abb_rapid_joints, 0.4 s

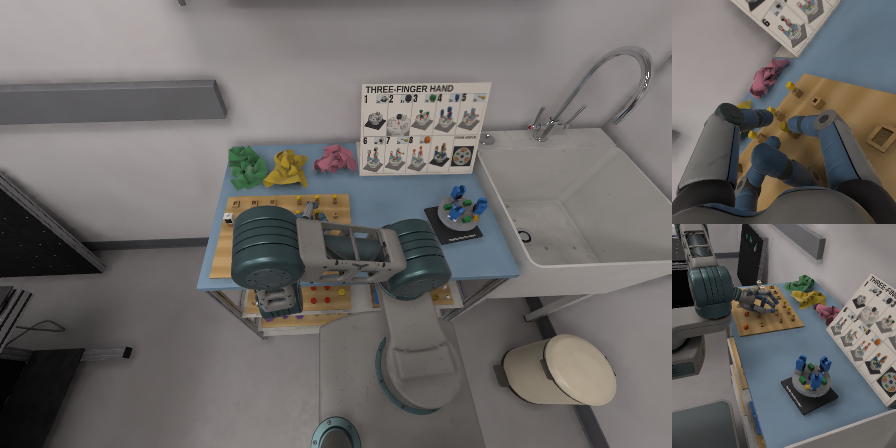R joints -5 -93 57 128 65 19 -76, 491 213 51, 90 -24 -38, -36 10 -93, 0, tips 0 -33 158, 20 0 157, 0 -24 98, -20 0 157. Torso joints 592. Base. Head -2 57. Camera 10 161 731, 55 -2 -83, -3 -100 0
MoveAbsJ [-4.7,-93.0,57.1,127.8,64.6,18.9,-76.3], vmax, fine, tool0;
g_MoveTo 0.0;
Set_thumb [0.0,-32.7,157.5];
Set_index [20.0,0.0,157.5];
Set_middle [0.0,-23.6,98.5];
Set_ring [-20.2,0.0,157.3];
Set_torso [591.7];
Set_base [0.0,0.0,0.0];
Set_head [-1.9,56.6];

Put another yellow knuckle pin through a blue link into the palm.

MoveAbsJ [-3.5,-90.7,58.6,127.0,65.2,15.5,-77.2], vmax, fine, tool0;
g_MoveTo 0.5;
Set_thumb [0.0,-33.1,157.5];
Set_index [19.8,0.0,157.4];
Set_middle [0.0,-23.5,99.2];
Set_ring [-20.2,0.0,157.1];
Set_base [0.1,0.0,0.0];
Set_head [-2.0,56.5];
